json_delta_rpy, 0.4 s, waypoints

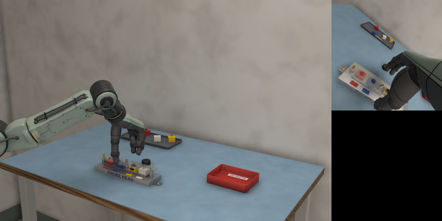R 373 -351 76, 0 0 -100, 95 -31 0, 84, tips 19 4 149, 31 108 150, 8 108 150, -14 48 79. Camera -851 -826 592, 93 26 -27, 27 -96 0

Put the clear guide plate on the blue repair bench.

{"arm": {"position": {"x": 0.2, "y": 0.8, "z": -23.2}, "rotation": {"roll": -0.1, "pitch": 0.0, "yaw": 0.0}, "grip": 0.46, "thumb": {"thumb_x": 0.0, "thumb_y": 16.8, "thumb_z": 0.0}, "index": {"index_x": 0.0, "index_y": -16.4, "index_z": 0.0}, "middle": {"middle_x": 0.0, "middle_y": -18.4, "middle_z": 0.0}, "ring": {"ring_x": 0.0, "ring_y": 0.0, "ring_z": 0.1}}}
